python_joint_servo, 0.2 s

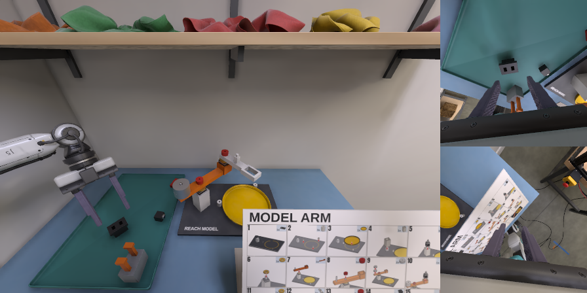R joints 142 64 -108 114 -57 108 -87, 334 -298 323, 0 0 -100, -65 -76 1, 40. L joints 117 93 -120 99 -68 95 -109, 310 437 106, -18 -38 -91, 90 -44 1, 66. Torso joints 339. Base. Camera 154 29 529, 80 27 -54, 32 -95 0
right.servo_j([2.479, 1.115, -1.877, 1.997, -0.993, 1.883, -1.527])
right.gripper.move(0.040)
left.servo_j([2.049, 1.621, -2.101, 1.733, -1.186, 1.658, -1.901])
left.gripper.move(0.066)
torso.move(0.339)
base.move(0.000, 0.000, 0.000)

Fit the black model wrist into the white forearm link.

left.servo_j([2.010, 1.642, -2.122, 1.724, -1.197, 1.621, -1.926])
